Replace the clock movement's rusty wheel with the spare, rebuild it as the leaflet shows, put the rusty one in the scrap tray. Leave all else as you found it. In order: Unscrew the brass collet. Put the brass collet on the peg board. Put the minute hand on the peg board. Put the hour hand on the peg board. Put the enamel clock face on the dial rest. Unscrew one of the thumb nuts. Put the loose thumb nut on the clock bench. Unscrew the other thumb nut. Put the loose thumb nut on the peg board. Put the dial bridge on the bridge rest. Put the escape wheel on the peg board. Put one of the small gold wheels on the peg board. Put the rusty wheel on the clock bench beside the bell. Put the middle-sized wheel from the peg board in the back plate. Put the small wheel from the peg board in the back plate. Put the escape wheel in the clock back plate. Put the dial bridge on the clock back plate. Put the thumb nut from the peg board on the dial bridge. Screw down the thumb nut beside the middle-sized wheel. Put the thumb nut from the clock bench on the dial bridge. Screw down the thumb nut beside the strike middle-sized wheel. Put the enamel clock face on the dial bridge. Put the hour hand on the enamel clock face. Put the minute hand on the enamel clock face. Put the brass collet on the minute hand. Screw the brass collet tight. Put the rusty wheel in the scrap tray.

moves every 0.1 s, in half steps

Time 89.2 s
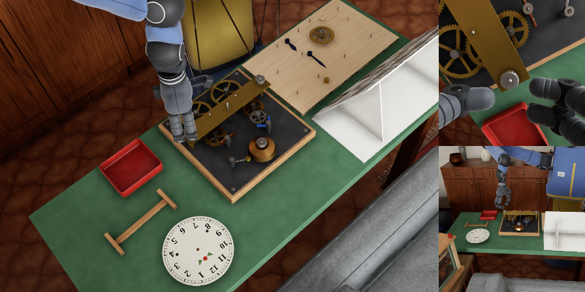C557 R450740421500600500512500401033t500471659i515527660m485527660e356636470

hold
hold
hold
R500512504500504500500
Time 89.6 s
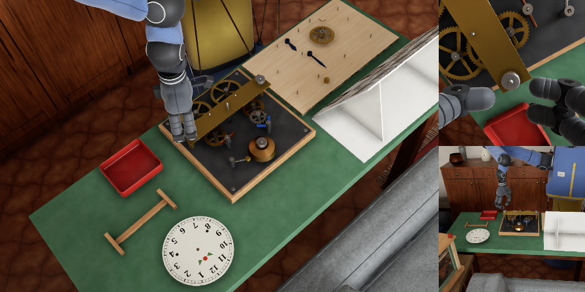C557 R450740421500600500511500401033t500471659i515527660m485527660e356635470

R500526504500506500500
R500534502500508500500
R502536502500508500500
R502534504500508500500
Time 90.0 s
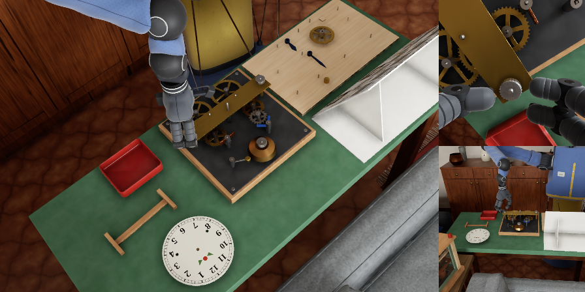C557 R450749421500600501505501400033t500471659i515527660m485527660e356639468

R502530504498508500500e498516494
R502516504
hold
R500496502
